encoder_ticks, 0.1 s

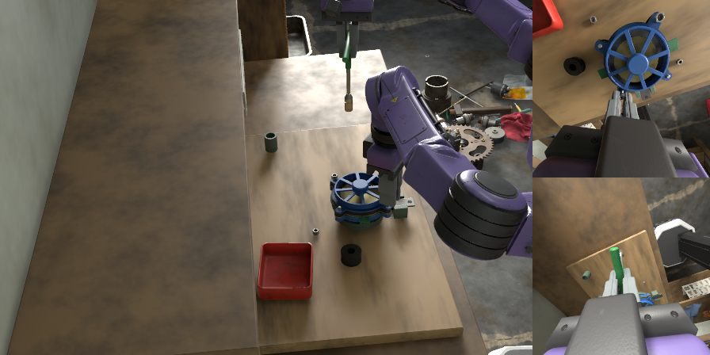R joints 107 67 103 102 -8 -158 -153, 452 -339 215, 0 0 -100, -99 17 0, 11. L joints 114 17 81 103 -37 -100 84, 401 -26 97, 0 0 -100, -50 -87 0, 9. Torso joints 607. Base. Camera 538 1027 982, 6 -78 -62, -100 -1 -7
3263,2810,3222,3203,1957,253,306,11,3348,2238,2965,3219,1627,908,3006,9,607,0,0,2048

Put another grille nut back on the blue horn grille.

3265,2809,3221,3203,1959,252,308,0,3344,2239,2962,3225,1620,915,3007,0,607,0,0,2048
